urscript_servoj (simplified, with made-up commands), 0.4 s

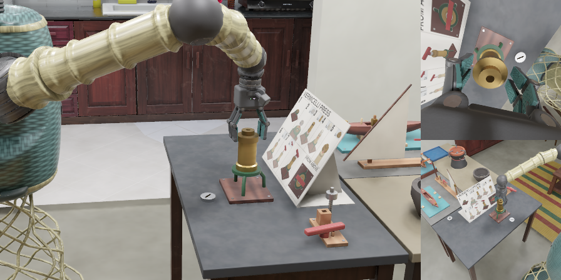R joints 122 36 52 106 111 67 149, 725 -150 189, -1 0 -100, -100 4 1, 77. Torso joints 596. Camera 79 -1743 791, 30 89 -34, 95 -31 2
servoj([2.1277, 0.6293, 0.9001, 1.8487, 1.9431, 1.1762, 2.5971])
rq_move(81)
set_torso([0.596])

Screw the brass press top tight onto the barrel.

servoj([2.0554, 0.6693, 0.9987, 1.8467, 1.8860, 1.2428, 1.7782])
set_torso([0.597])
